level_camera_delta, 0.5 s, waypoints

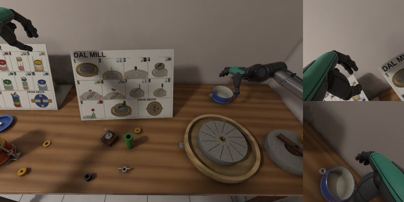R 370 449 540, 3 98 18, -19 -17 97, 96, tips 15 -20 118, 21 114 120, 4 115 121, -12 115 117, -28 112 97. L -376 190 444, 0 85 52, 0 52 -85, 32, tips 15 -23 124, 24 -70 125, 6 -70 125, -10 -40 66, -21 -39 60. Base. Head 0 42. Camera 541, 0 72 70, 100 0 0

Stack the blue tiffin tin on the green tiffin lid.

R488556504481499495500t500500500i501500499m500500501r500501500l500500500 L500500500500500500501t500501500i500500500m500500500r500500499l500500500 B500500500
